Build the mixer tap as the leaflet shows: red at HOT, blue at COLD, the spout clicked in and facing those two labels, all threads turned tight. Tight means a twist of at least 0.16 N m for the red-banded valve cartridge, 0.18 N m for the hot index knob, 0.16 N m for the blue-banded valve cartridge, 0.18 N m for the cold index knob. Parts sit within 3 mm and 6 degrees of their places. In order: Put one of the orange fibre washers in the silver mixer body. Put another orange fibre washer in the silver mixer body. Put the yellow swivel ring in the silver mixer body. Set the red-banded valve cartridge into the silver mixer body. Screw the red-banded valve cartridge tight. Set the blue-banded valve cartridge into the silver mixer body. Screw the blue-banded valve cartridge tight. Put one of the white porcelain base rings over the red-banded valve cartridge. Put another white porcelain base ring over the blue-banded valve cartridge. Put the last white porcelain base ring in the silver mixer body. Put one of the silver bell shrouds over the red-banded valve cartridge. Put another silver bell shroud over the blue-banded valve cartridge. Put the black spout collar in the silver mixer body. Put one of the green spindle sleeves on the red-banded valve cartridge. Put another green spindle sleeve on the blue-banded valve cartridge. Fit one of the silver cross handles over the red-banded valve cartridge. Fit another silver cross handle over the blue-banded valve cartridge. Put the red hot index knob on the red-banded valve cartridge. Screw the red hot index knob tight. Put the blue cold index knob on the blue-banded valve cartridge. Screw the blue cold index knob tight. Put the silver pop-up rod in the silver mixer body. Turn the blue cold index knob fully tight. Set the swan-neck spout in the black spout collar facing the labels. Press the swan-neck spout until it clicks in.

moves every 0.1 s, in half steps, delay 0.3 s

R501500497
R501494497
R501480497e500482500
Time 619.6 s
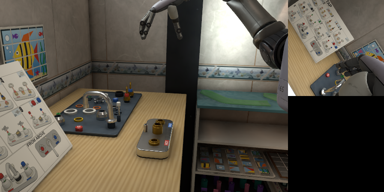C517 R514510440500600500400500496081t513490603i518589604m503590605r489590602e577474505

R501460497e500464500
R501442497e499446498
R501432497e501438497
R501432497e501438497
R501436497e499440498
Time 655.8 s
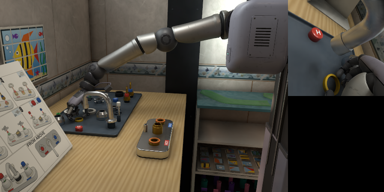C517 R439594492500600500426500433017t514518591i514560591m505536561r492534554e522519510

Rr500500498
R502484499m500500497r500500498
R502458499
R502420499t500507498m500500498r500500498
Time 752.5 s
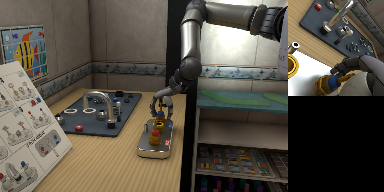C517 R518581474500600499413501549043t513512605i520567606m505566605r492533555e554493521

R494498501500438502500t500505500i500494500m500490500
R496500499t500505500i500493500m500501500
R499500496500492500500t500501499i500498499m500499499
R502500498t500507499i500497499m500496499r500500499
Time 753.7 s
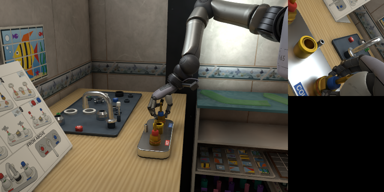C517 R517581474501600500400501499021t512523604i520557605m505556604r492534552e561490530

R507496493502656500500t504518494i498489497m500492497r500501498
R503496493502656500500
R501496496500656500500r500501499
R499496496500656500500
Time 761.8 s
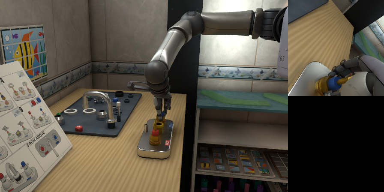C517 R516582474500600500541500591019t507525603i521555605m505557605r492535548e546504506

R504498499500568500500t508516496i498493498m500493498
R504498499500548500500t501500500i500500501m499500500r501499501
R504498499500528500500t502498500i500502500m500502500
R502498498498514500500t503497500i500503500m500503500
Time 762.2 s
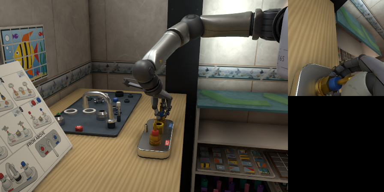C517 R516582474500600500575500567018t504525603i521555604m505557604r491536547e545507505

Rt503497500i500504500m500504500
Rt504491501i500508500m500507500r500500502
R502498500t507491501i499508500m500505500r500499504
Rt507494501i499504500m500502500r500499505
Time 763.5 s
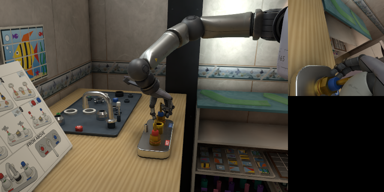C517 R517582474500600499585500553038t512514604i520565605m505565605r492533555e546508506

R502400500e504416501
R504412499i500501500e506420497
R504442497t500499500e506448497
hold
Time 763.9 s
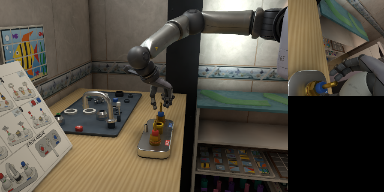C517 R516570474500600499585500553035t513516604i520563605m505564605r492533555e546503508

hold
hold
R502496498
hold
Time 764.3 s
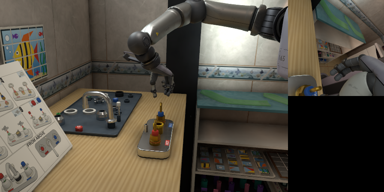C517 R517561474500600499585500553037t513514604i520564605m505564606r492533555e547492507

B503497500
B512488500
R500500500 B523477500
B532467499
B536462499
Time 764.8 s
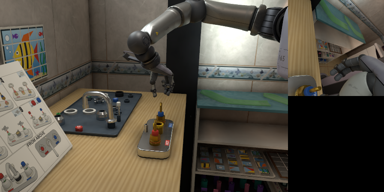C517 R517561474500600499585500553037t513514604i520564605m505564606r492533555e547492507

B535464500
B528472500
B516484500
hold
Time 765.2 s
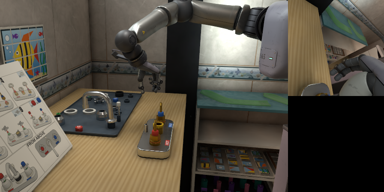C517 R504561485500600499585500553037t513514604i520564605m505564606r492533555e534492518

hold
hold
hold
hold
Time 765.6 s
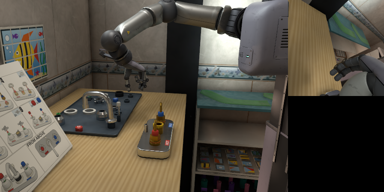C517 R494561492501600499585500553037t513514604i520564605m505564606r492533555e525492525

hold
hold
hold
R493496518500492500500t500496500i500504500m500504499e502490502
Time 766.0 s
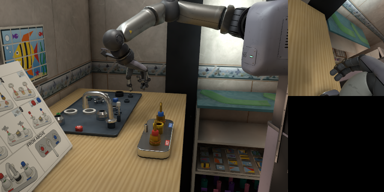C517 R495561492500600499585500553037t513514604i520564605m505564606r492533555e526492525

R479494540500480500500t500488500i500512500m500512499e505482503
R462492568500468500500m500512500e508480511
R451494586500460500500
R445494598500454502500
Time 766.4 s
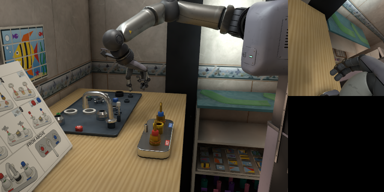C517 R495561492500600499585500553038t512514604i520565605m505565605r492533555e526492525

R444496604500452502500i500501500
R442496606500450502500
R442496606502450500500
R442498606502450500500
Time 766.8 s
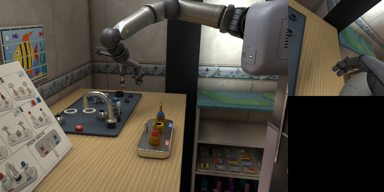C517 R488560504501600499573500568060t512503604i520575605m505576605r492533555e527489527

R442498604502450502500
R442500604500450502500
R442500606500450502500
R442502606500450502500
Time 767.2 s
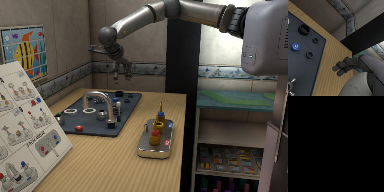C517 R479560521501600499552501585061t512502604i520576605m505576605r492533555e529489531

R442506606502450502500
R442510604502450502500
R444516604502450500500
R444524602500450500500
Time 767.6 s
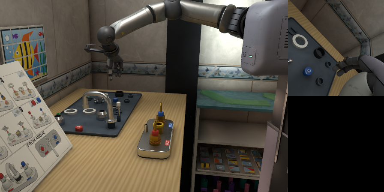C517 R469560538500600499527501596061t512502604i520576605m505576605r492533555e531490535

R445532600500450502500
R448548593500450502500
R454560584500450502500
R465572563500454502500
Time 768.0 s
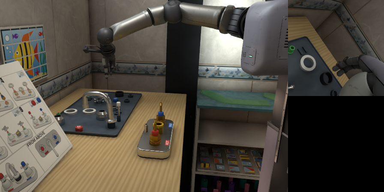C517 R460563555501600499501501600061t512502604i520576605m505576605r492533555e532494538

R475576543500460502500
R486570521500472502500
R496558509500484502500
R498536500
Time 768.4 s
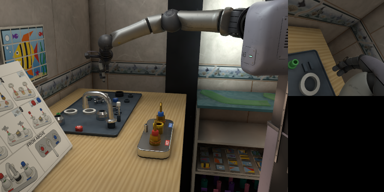C517 R452572569501600499474501597061t512502604i520576605m505576605r492533555e530504537

R502518498
hold
hold
hold
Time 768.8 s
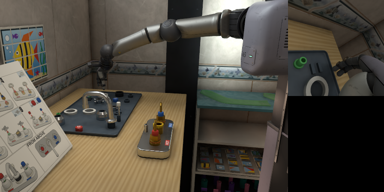C517 R450582572501600499462501593061t512502604i520576605m505576605r492533555e529513534

hold
hold
hold
R504496497
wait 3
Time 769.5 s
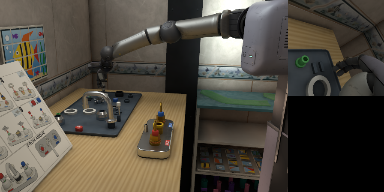C517 R450583572500600499462501593061t512502604i520576605m505576605r492533555e529513534

hold
R504500499500492500500t500502500i500499500m500498500
R504502501500486500500
R505504503500480502500t500501500
R504508501500480502500
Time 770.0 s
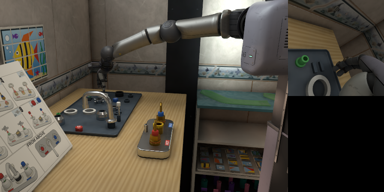C517 R450583572500600499462501593061t512502604i520576605m505576605r492533555e529513534

R504516501
R504526497500492500500
R504530499
R502528498
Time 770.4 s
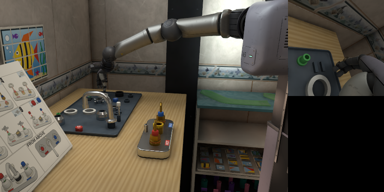C517 R451583572500600500454500589059t513504604i520575605m505575605r492533555e531511537

R502522498
R502516498
R502510498
R502506498t500505500i500495500m500496500
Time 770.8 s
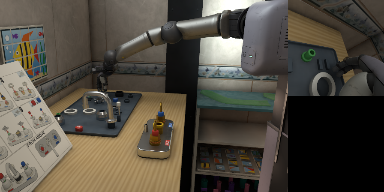C517 R451588572500600499451501587059t513504604i520575605m505575605r492533555e531514536

Rt500506500m500495500
Rt500506500i500495500m500495500
Rt500505500i500495500m500495500
Rt500501500i500499500m500499500
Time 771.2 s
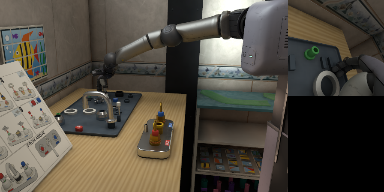C517 R451590572500600499451501587057t513505604i520574605m505574605r492533555e531517534

Rt500508500i500497500m500497499
Rt501517499i499494500m500493499r500500498
Rt501522497i499490499m500490498
Rr500500497
Rt501521496i499489499m500489498
Rr500500498
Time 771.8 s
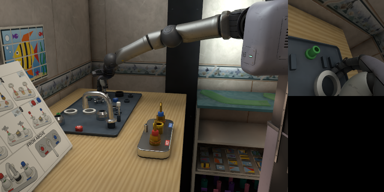C517 R451591572500600499451501587047t513510605i520569605m505570605r492533554e530517534

R502484500r500500498
R504460497502498500500
R508428486502496500500r500500498
R514400467500494502500t502520496i499489499m500489498r500501498
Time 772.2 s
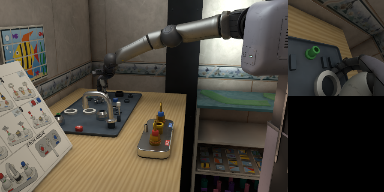C517 R451590572500600499451501587046t513511604i520569605m505569605r492533551e530517534

R528388444500492502500
R540394419500490500500t499487503i501505501m500505502r500499505
R547412402500490500500m500507502
R538442418
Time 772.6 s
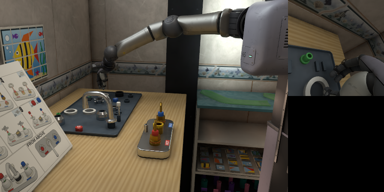C517 R451580570500600500450500586016t514529601i519558605m505558604r492534549e532508540

Rt500494500i500502500r499501503
R510490478500498498500
hold
hold
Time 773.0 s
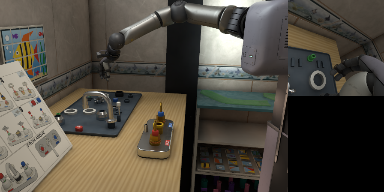C517 R458567557499600500446499584037t512515605i520564606m505564605r492533554e540493548

R491492520500506500500t500499500i500501500m500501500
R482492544500512500500t500491500i500510500m500510500
R470510569500520500500t500489500i500512500m500512500
R464536580500524500500
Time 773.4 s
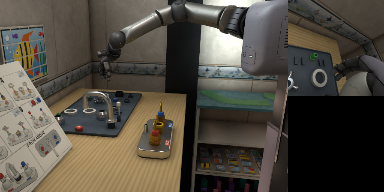C517 R458567556500600500445500584038t513514604i520564606m505564605r491534556e540492549

R470562567500524500500
R479576542500522502500
R491574520500516502500
R499560506
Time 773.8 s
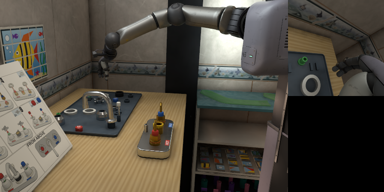C517 R453569566500600500454500589060t513504604i520576606m505576605r491534556e537496545

R502538502
hold
hold
hold
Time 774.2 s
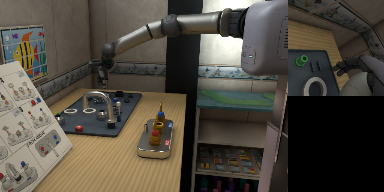C517 R451580570500600499462500592061t513503604i520576606m505576605r491534556e531507538

hold
R504514497
R506530497502500500500
R506540497
R504538499
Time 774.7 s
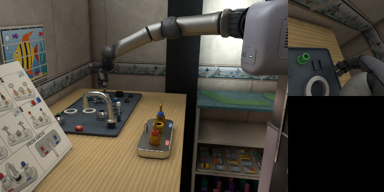C517 R451582570500600500462500593061t513503604i520576606m505576605r491534556e531509537

R502530500
R502520498
R502514500
R504508497t500505500i500497500m500496500
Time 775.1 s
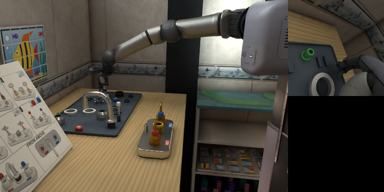C517 R452587570500600500462500593061t513503604i520576606m505576605r491534556e530513535

R502504498t500511500i500489500m500489500
R502500498500502500500t500506500i500489500m500489500
Rt500505500i500499500m500498500
Rt501513499i499499500m500497499r500500498
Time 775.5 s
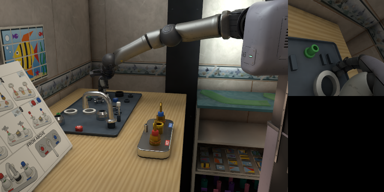C517 R452590570500600500462500593059t513504604i520576606m505575605r491534556e529517533

R504498499500500500500t501522497i499495499m500494498
Ri499492499m500492498r500500497
Rt501520497i499489499m500488498
R502498500r500500498
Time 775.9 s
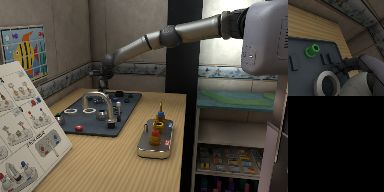C517 R452591570500600500463500593049t513509605i520570606m505570606r491534555e529518532

Rr500500498
Rt501521496r500500498
hold
R502482498r500501498
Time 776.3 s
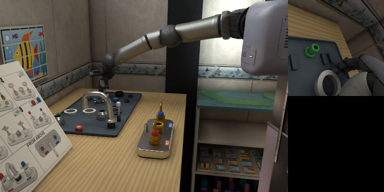C517 R452591570500600500463500593047t513511605i520570605m505570605r491534552e529517532

R503456495500498500500
R507422484500494500500
R517394462500490500500r500501498
R531384435500488500500t499492501i501501500m500502501r500499507
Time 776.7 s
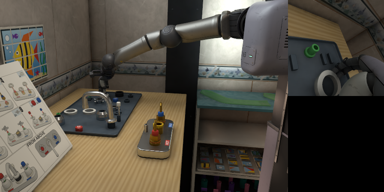C517 R452591570500600500463500593046t513511605i520570605m505570605r491534550e529517532

R542392411500486500500t499485503r501498506
R544418406500488500500
R532450433r500500502
hold
